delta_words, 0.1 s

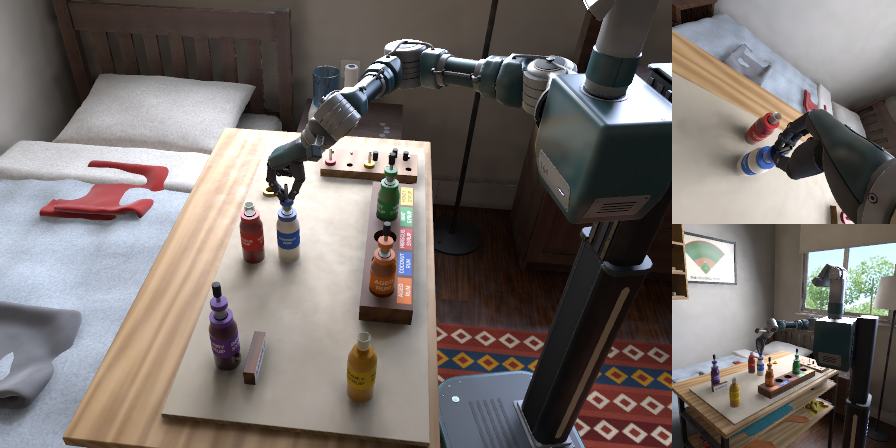R -95 740 1017, -1 100 0, -97 -1 24, 5, tips 15 36 124, 23 56 125, 6 56 125, -10 40 65, -21 39 59. Base. Camera 934, 1 63 78, 100 -2 0

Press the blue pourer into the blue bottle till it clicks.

R right 3 down 20 tipaway 0 close 5t501511496i499494498m500495498r500500498l501500497 B500500500
